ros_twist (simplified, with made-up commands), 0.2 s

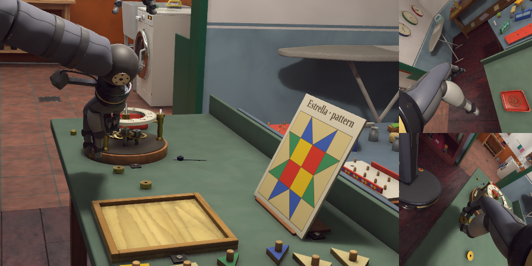R 317 -458 866, 1 1 -100, 18 98 1, 15, tips 15 32 124, 24 63 125, 6 61 125, -10 43 56, -22 42 51. L 630 -25 1110, 0 0 -100, -100 0 0, 96, tips 15 12 123, 21 -106 124, 4 -106 125, -13 -107 122, -28 -104 102. Base. Camera -137 -1465 1230, 55 79 -28, 83 -56 5

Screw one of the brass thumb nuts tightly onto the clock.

right_twist: {linear: {x: 0.056, y: 0.088, z: 0.081}, angular: {x: -0.02, y: 0.04, z: 1.76}}
right_gripper: {position: 0.000}
right_thumb: {thumb_x: 0.000, thumb_y: 0.000, thumb_z: 0.000}
right_index: {index_x: 0.000, index_y: 0.000, index_z: 0.000}
right_middle: {middle_x: 0.000, middle_y: 0.000, middle_z: 0.000}
right_ring: {ring_x: 0.000, ring_y: 0.000, ring_z: 0.000}
right_little: {little_x: 0.000, little_y: 0.000, little_z: 0.000}
left_twist: {linear: {x: 0.000, y: 0.000, z: 0.000}, angular: {x: 0.00, y: 0.00, z: 0.00}}
left_gripper: {position: 0.096}
left_thumb: {thumb_x: 0.000, thumb_y: 0.000, thumb_z: 0.000}
left_index: {index_x: 0.000, index_y: 0.000, index_z: 0.000}
left_middle: {middle_x: 0.000, middle_y: 0.000, middle_z: 0.000}
left_ring: {ring_x: 0.000, ring_y: 0.000, ring_z: 0.000}
left_little: {little_x: 0.000, little_y: 0.000, little_z: 0.000}
cmd_vel: {linear: {x: 0.000, y: 0.000}, angular: {z: 0.00}}
